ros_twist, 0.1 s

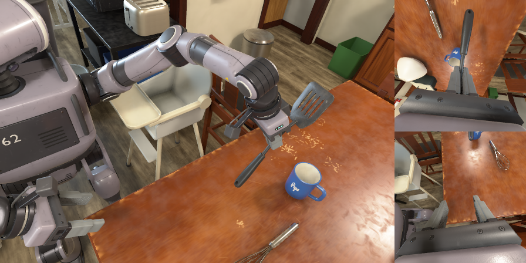R 447 65 192, 1 72 -70, 100 0 1, 60. L 546 495 256, 19 40 -90, -96 26 -9, 8. Camera 748 86 703, -53 43 -73, 57 82 7

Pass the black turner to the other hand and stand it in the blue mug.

right_twist: {linear: {x: 0.000, y: 0.000, z: 0.000}, angular: {x: 0.00, y: 0.00, z: 0.00}}
right_gripper: {position: 0.060}
left_twist: {linear: {x: 0.052, y: 0.114, z: 0.052}, angular: {x: 0.64, y: -0.15, z: -0.12}}
left_gripper: {position: 0.000}
